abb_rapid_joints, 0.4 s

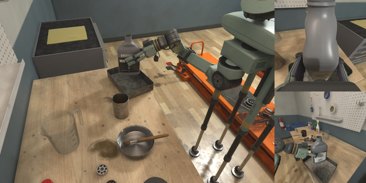R joints 89 80 -49 131 -121 86 -135, 688 -241 168, 86 -25 -45, -28 -96 0, 55. Torso joints 575. Camera 917 616 674, -23 -73 -64, -95 30 0
MoveAbsJ [88.9,79.7,-49.0,131.3,-120.7,86.4,-135.0], vmax, fine, tool0;
g_MoveTo 55.3;
Set_torso [574.9];

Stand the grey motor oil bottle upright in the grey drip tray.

MoveAbsJ [90.5,76.6,-52.2,133.8,-123.8,84.9,-134.9], vmax, fine, tool0;
g_MoveTo 50.0;
